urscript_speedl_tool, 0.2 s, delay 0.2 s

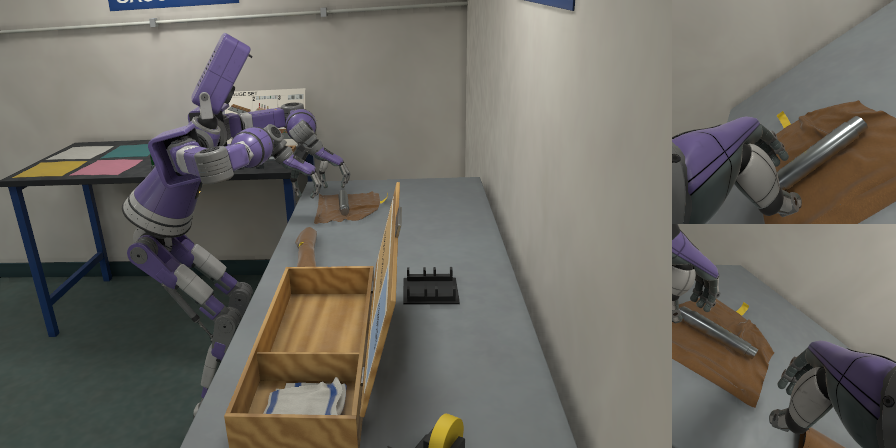R -142 652 1951, 0 100 0, 100 0 -7, 30, tips 15 25 125, 21 69 125, 4 69 125, -12 70 121. L -50 695 2163, 1 100 -3, -100 1 5, 46, tips 15 -16 124, 21 -77 125, 4 -78 125, -12 -78 121. Base. Camera 1628, -2 37 93, 100 6 0

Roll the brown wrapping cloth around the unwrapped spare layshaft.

speedl(in_tool([0.040, 0.017, 0.061, -0.03, 0.00, -0.04]), a=5) # right
rq_move(176) # right
set_thumb([0.000, 0.000, 0.000]) # right
set_index([0.000, 0.000, 0.000]) # right
set_middle([0.000, 0.000, 0.000]) # right
set_ring([0.000, 0.000, 0.000]) # right
speedl(in_tool([-0.067, 0.052, 0.005, -0.03, -0.02, 0.02]), a=5) # left
rq_move(132) # left
set_thumb([0.000, 0.000, 0.000]) # left
set_index([0.000, 0.000, 0.000]) # left
set_middle([0.000, 0.000, 0.000]) # left
set_ring([0.000, 0.000, 0.000]) # left
set_base([0.000, 0.000, 0.00])
